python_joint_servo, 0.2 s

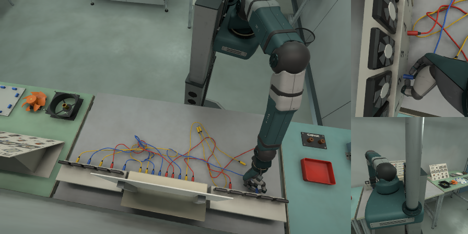R joints 62 75 78 0 140, 379 -584 46, 70 -50 -51, -59 1 -81, 9, tips 18 30 106, 18 64 108, 6 44 75. Torso joints 867. Base. Camera 68 -780 943, -19 40 -90, 92 39 -1
arm.servo_j([1.086, 1.314, 1.363, 0.003, 2.441])
arm.gripper.move(0.009)
arm.move_thumb(0.018, 0.030, 0.106)
arm.move_index(0.018, 0.064, 0.108)
arm.move_middle(0.006, 0.044, 0.075)
torso.move(0.867)
base.move(0.000, 0.000, 0.000)

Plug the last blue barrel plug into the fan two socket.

arm.servo_j([1.086, 1.315, 1.363, 0.001, 2.441])
arm.move_index(0.018, 0.063, 0.107)
arm.move_middle(0.006, 0.044, 0.077)
